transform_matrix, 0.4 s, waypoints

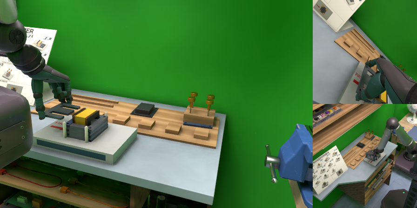R 437 134 84, -1 -12 -99, 100 3 -1, 93, tips 11 0 125, 23 109 123, 4 106 126, -10 40 66, -21 39 60. Base. Camera -103 -341 361, 89 29 -34, 33 -94 6
matrix: -0.033 0.999 -0.009 0.437 0.992 0.031 -0.121 0.134 -0.121 -0.013 -0.993 0.084; gripper: 0.093; thumb: 0.011 0.000 0.125; index: 0.023 0.109 0.123; middle: 0.004 0.106 0.126; ring: -0.010 0.040 0.066; little: -0.021 0.039 0.060
base: 0.000 0.000 0.000

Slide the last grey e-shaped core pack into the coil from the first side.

matrix: -0.014 1.000 -0.003 0.437 0.991 0.013 -0.135 0.133 -0.135 -0.005 -0.991 0.081; gripper: 0.078; thumb: 0.011 0.016 0.126; index: 0.023 0.107 0.124; middle: 0.004 0.095 0.127; ring: -0.010 0.041 0.066
